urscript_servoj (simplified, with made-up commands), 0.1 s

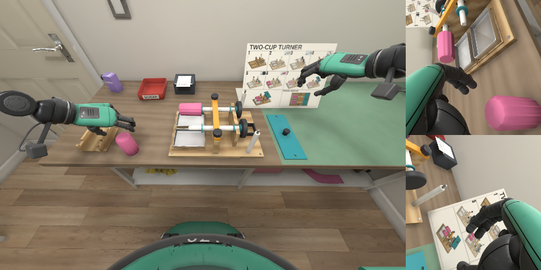R joints 80 91 -69 112 99 -40 -32, 521 -353 243, 41 -6 -91, 68 69 26, 41, tips 15 19 124, 24 75 126, 6 75 126, -10 40 66, -22 39 60. L joints 66 95 -70 123 105 -41 -62, 430 299 131, 36 10 -93, -28 96 0, 78, tips 15 0 124, 23 -93 126, 6 -93 125, -10 -40 66, -21 -39 59. Torso joints 266. Base. Head 0 46. Camera 123 0 493, 62 0 -78, 0 -100 0
right: servoj([1.4023, 1.5838, -1.2078, 1.9506, 1.7272, -0.7014, -0.5545])
right: rq_move(146)
right: set_thumb([0.015, 0.019, 0.124])
right: set_index([0.024, 0.075, 0.126])
right: set_middle([0.006, 0.075, 0.126])
right: set_ring([-0.010, 0.040, 0.066])
right: set_little([-0.022, 0.039, 0.060])
left: servoj([1.1436, 1.6521, -1.2131, 2.1479, 1.8388, -0.7203, -1.0736])
left: rq_move(48)
left: set_thumb([0.015, 0.000, 0.124])
left: set_index([0.023, -0.093, 0.126])
left: set_middle([0.006, -0.093, 0.125])
left: set_ring([-0.010, -0.040, 0.066])
left: set_little([-0.021, -0.039, 0.059])
set_torso([0.266])
set_base([0.000, 0.000, 0.0000])
set_head([-0.0001, 0.7997])

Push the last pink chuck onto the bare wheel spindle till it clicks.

right: servoj([1.4020, 1.5839, -1.2080, 1.9511, 1.7263, -0.7008, -0.5539])
right: set_index([0.024, 0.074, 0.125])
right: set_little([-0.021, 0.039, 0.060])
left: servoj([1.1386, 1.6528, -1.2167, 2.1486, 1.8324, -0.7185, -1.0889])
left: set_index([0.023, -0.094, 0.126])
left: set_ring([-0.010, -0.040, 0.065])
left: set_little([-0.021, -0.039, 0.060])
set_base([0.000, 0.000, 0.0002])
